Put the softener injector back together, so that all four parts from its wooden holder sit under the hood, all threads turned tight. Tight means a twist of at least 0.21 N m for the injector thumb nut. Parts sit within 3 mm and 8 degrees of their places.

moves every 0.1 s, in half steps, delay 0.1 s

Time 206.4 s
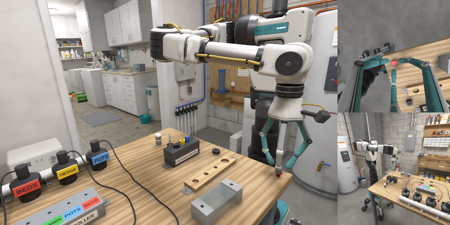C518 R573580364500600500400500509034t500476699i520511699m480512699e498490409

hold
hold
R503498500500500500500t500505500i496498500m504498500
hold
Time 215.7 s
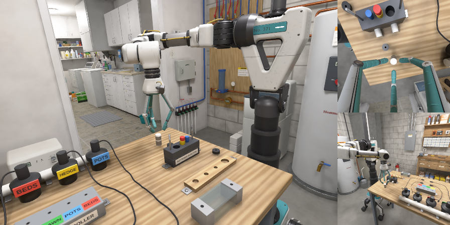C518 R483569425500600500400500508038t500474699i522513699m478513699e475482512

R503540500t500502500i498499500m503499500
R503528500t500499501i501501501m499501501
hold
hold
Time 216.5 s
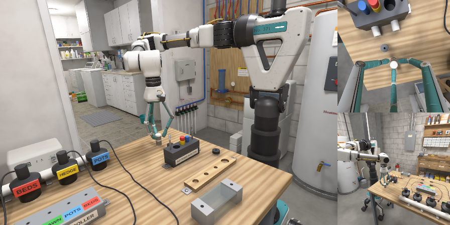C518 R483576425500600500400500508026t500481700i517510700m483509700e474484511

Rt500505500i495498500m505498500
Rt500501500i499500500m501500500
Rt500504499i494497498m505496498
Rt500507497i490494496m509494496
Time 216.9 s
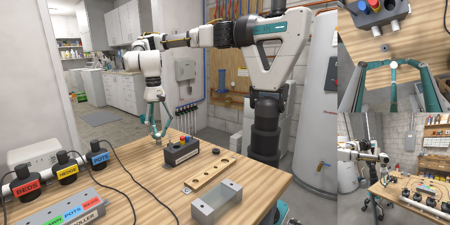C518 R483576425500600500400500508021t500483700i515509700m485509700e474484511

Ri491494496
hold
hold
R505478496i492495497
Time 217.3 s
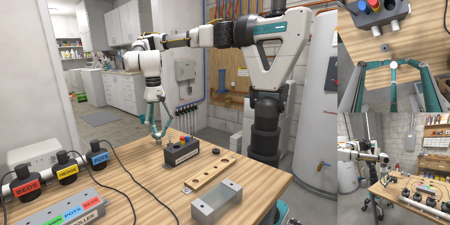C518 R483576425500600500400500508019t500484699i514508699m486508699e474484511

R509456489
R519428470500498500500e493474480
R533412447500494500500
R545410423500490500500
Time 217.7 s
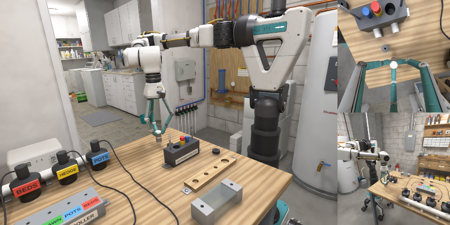C518 R484571424500600500400500508019t500484699i514508699m486508699e474483510

R554416404500486500500
R562428395500484500500
R565440389500484500500
R562462395500486500500e490476383
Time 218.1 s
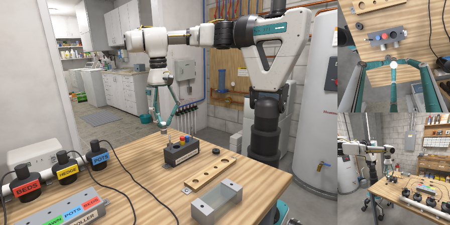C518 R491558410500600500400500502019t500484699i514508699m486508699e470477496

R555484409500488500500e495488395
R538510434e499500426
R525528462
R512528484
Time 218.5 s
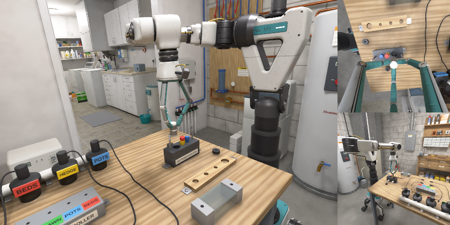C518 R500554395500600500400500495019t500484699i514508699m486508699e469475477

hold
hold
hold
hold
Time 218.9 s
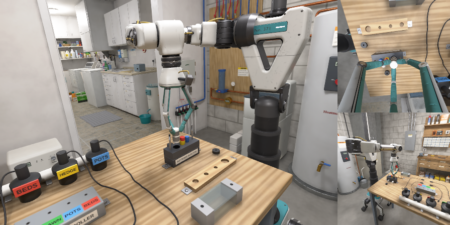C518 R501558393500600500400500494019t500484699i514508699m486508699e469476475

R503512500
R503524500
R503528500
R503524500
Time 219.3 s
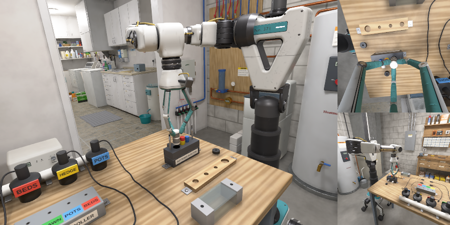C518 R501561393500600500400500494019t500484699i514508699m486508699e469478475

R503518500
R503514500
hold
hold
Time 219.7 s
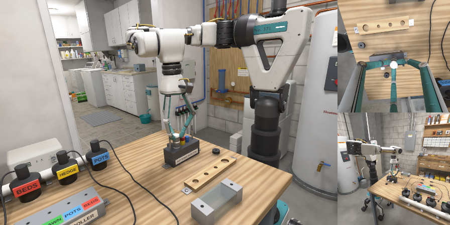C518 R501564393500600500400500494019t500484699i514508699m486508699e469479475

R503500500
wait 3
R503508500
R503520500
R503528500
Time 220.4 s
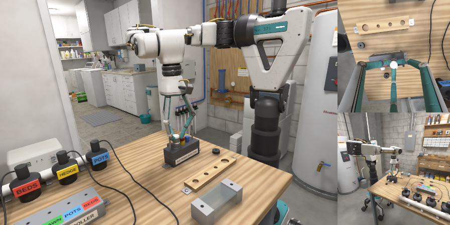C518 R501565393500600500400500494019t500484699i514508699m486508699e469480475

R503526500
R504516499
Rt500505499i494496498m507497498
Rt500502499i498499499m502499499
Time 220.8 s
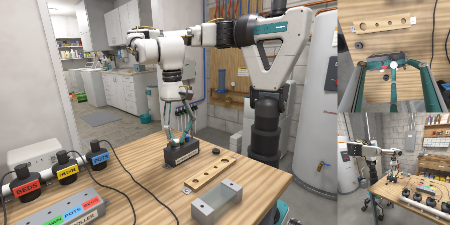C518 R501569393500600500400500494019t500484699i514508699m486508699e469481474

Rt500499500i501500500m499500500
Rt500499500i501501500m499500500
Rt500498500i501501500m498501500
Rt500498500i502501500m498501500
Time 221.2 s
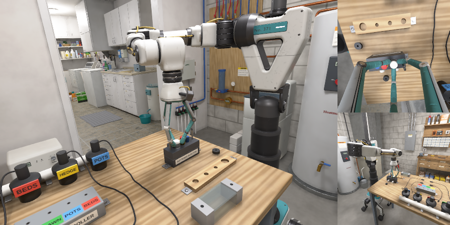C518 R501569393500600500400500494026t500481699i517510699m483509699e469482474

Rt500498500
Rm498501500
Rt500499500
hold
Rt500499500
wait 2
R503480500
R503462497i500501500
R508438488
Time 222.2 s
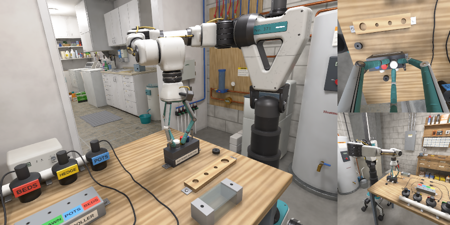C518 R501569393500600500400500494028t500479699i518510699m482510700e469481474

R513426472500504500500t500497500i503502500m497502500e503466476
R525434443501516502500t500491500i508504500m493505500e507466441
R535452416500534500500t500487500i512507500m488507500e511470413
R546480392500552500500t500484500i514508500m486508500e518486388
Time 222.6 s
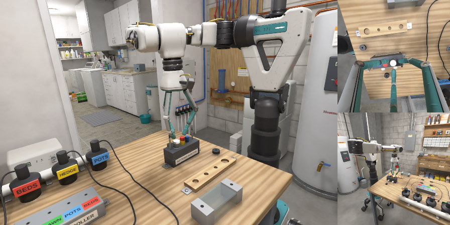C518 R502559389500600500400500497036t500475699i521512699m479512700e469477471

R550504381500566500500t500484500i515509500m485508500
R552522377500576500500t500487500i512507500m488507500
R552534377498582501500t500492500
R552538377498582501500
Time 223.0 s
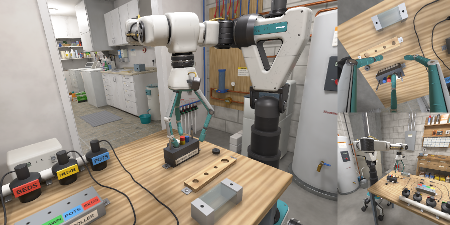C518 R510558369500600501406500534080t500453699i540523700m460523700e474476446

R551542380498580501500
R548546385498570501500
R545546394498560501500
R535546419498540501500
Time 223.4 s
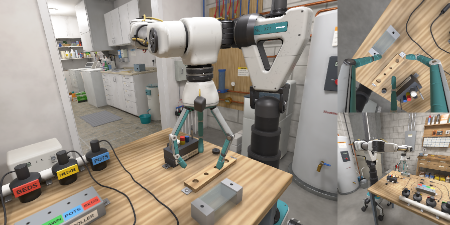C518 R516564352500600501425499567083t500452699i541524699m458524700e481479432

R525540443497524500500
R513528472
R506514489
hold
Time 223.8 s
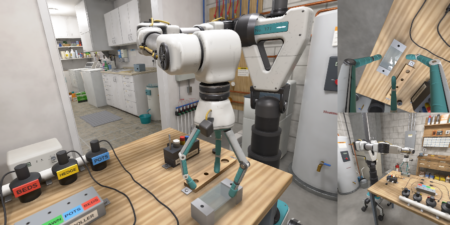C518 R521571341500600501439500579083t500452699i541524699m458524700e487484422

R503500500
hold
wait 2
R503514500t500503500i498498500m502499500
R503530500i497498500m503498500
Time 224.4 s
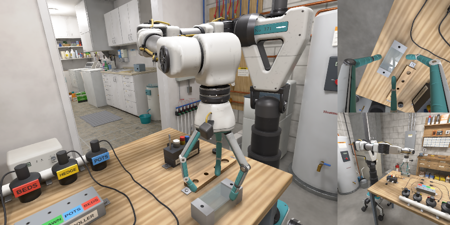C518 R521572341500600500439500579083t500452699i541524699m458524700e487484422

R503542500t500509499i489493499m511493499
R502540499t500503500i498499500m503498500
R502528499500500503500t500508499i491495499m509495499
Rt500498501i504502501m497502501
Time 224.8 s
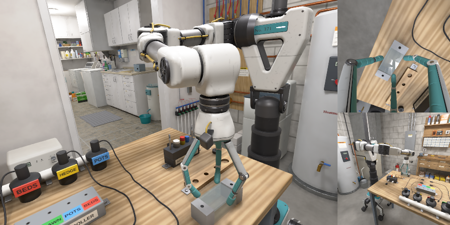C518 R521578341500600500439500579067t500459699i534519699m466519699e487487421

Ri503502500m497502500
Rt500499500i498499500m499500500
Rt500506499i492495499m508495499
Rt500514498i482490497m518489497
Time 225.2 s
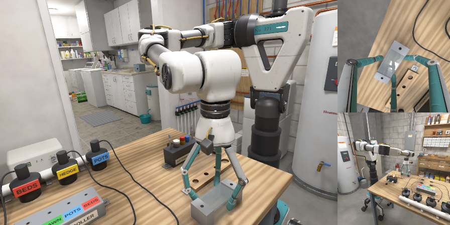C518 R521580341499600500439500579071t500457700i536521699m464521699e488488421

Rt500500501i499499500m502499500
Rt500506499i497496499m503497499
Rt500514497i491490497m509491497
Rt500522495i480485494m519485494
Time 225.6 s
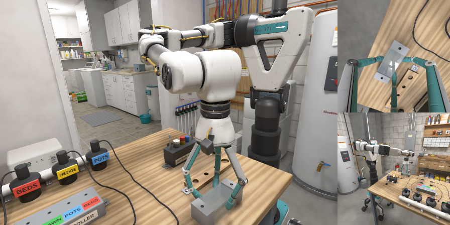C518 R521580341499600500439500579057t500461699i527518699m472518699e488488421

hold
Ri485484495m514486496
Rt500516497i496486497m504488498
Rt500511498i502489499m498491499
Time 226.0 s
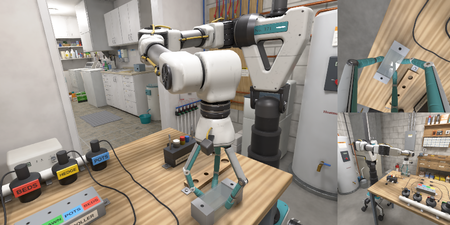C518 R521580341499600500439500579049t500461699i521517698m479516697e488488421

Rt500508499i506492500m494493500
Rt500508500i505494501m493495501
Rt500511499i503492500m495493501
Rt500520496i497488498m501489499
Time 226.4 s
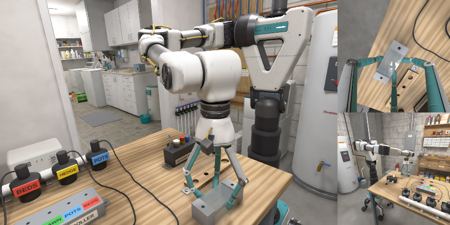C518 R521580341499600500439500579053t500459699i524515698m476516698e488488421

R502488506t500518496m503488498
R499472514t500515497i500489498m500489498
R494452535t500513498i502490499m498491499
R485438561t500513498i502491499
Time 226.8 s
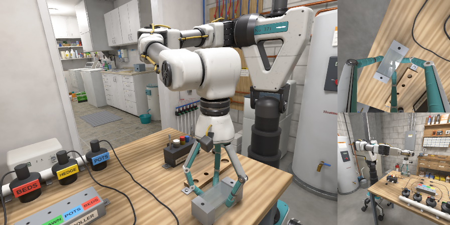C518 R521578342499600500439500579052t500459699i523515698m476515698e487488422

R476428588t500515498i500490499m500490499
R472424605500498500500t500516498i490493497m511493497
R470426614t500517498i489492497e448454604
R470428617501496502500i490492497e453452610
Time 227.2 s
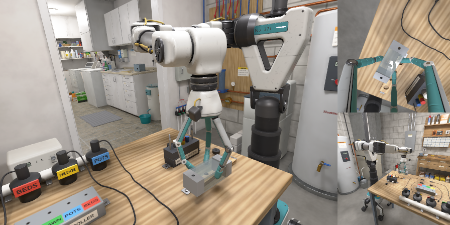C518 R516567355499600499439500579051t500460699i522516698m477516698e480481433

R468430618501496502500t500513498i494492498m506491498
R468430618t500509499i498493499m501493499
R470432620503496500500t500507499i501495500m498495500
R468434621503496500500t500505499i503496500m497496500
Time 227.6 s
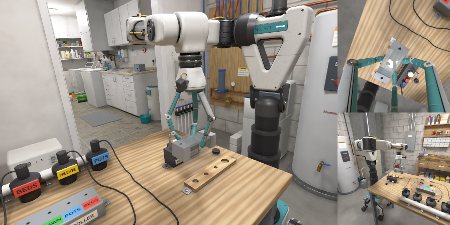C518 R511556374498600499437500578051t500460699i522517698m477516698e473474451

R470442617i504496500m497497500
R472452610501496502500t500506499i502495500m498496500
R477474592t500510499i497493499m503493499
R485498564t500513498i492490497m507490497
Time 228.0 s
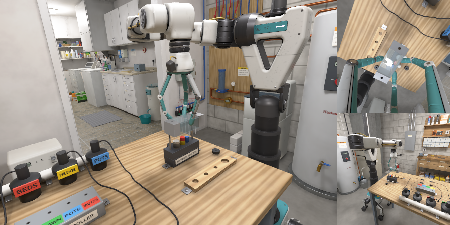C518 R506547393498600499436499576053t500459699i524516698m476516698e469471471

R492512536503500500500t500514498
Rt500512498i495491498m504492498
R501506504i498493499m502493499
Rt500511498i499493499m501494499
